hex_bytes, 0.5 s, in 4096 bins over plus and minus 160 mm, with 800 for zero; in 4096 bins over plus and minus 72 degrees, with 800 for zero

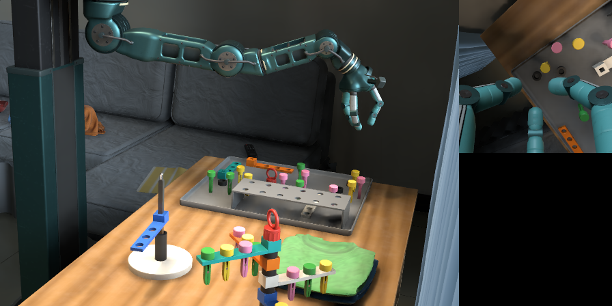R 388 488 1765, 21 98 -2, -98 21 -8, 36, tips 0 -27 152, 22 13 152, -23 13 153. Base. Camera 702, 1 32 95, 100 -5 0

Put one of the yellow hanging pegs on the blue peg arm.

7E9879A41800800800C17800800800800800800800800800800800800
